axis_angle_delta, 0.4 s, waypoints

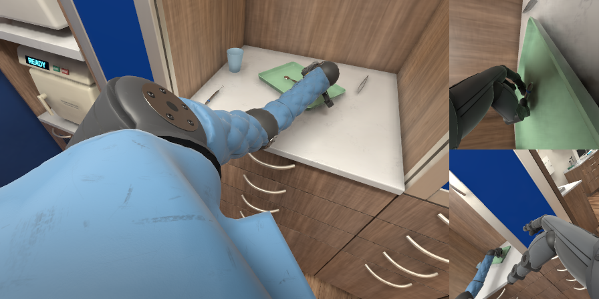R 527 -28 1160, -20 96 -21, 98 21 5, 96, tips 17 -13 122, 29 106 124, 6 107 125, -18 107 121. L 603 703 921, -20 68 -71, -89 -43 -15, 0, tips 17 -34 107, 25 -54 109, 6 -44 64, -14 -43 57. Camera 80 76 1379, 22 64 -73, 94 -33 0

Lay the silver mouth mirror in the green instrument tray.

right position: 0.0 0.0 0.0; rotation: 0.61 -0.79 -0.08 0.1
left position: 0.0 0.0 -0.3; rotation: -0.13 -0.84 -0.52 0.1; thumb: 0.1 -0.2 -0.1; index: 0.0 0.2 -0.1; middle: 0.0 0.0 0.3; ring: 0.0 0.1 0.3
